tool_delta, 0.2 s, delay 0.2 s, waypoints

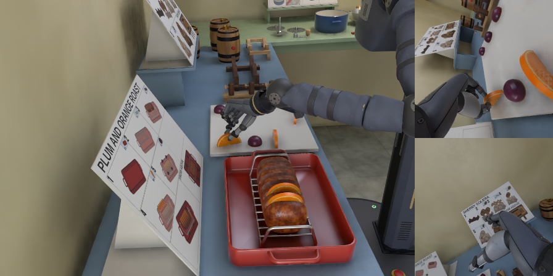R 134 161 1424, -53 35 -77, -83 -5 55, 96, tips 15 -12 123, 21 106 124, 4 106 125, -13 107 122, -28 104 102. L 30 540 965, -59 81 -9, 26 8 -96, 5, tips 15 -33 124, 16 -62 125, 7 -44 74, -10 -40 66, -22 -39 59. Base. Camera 591, -3 50 87, 100 6 0

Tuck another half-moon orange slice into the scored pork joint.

R500500500 L500500500501500501495t500494500i500507500r500500500l500500500 B500500500
